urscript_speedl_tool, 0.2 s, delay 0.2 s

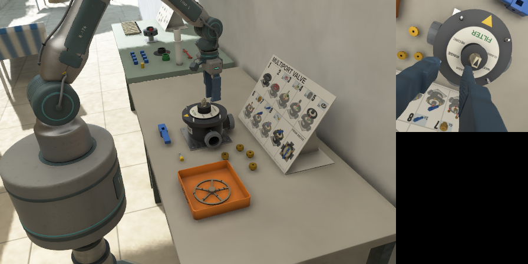R 20 561 1162, 0 100 0, -38 0 92, 35. Base. Camera 749, -3 53 85, 100 5 0

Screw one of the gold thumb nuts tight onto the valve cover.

speedl(in_tool([-0.047, -0.178, 0.117, 0.02, 0.02, -0.35]), a=5)
rq_move(155)
set_base([0.000, 0.000, 0.00])
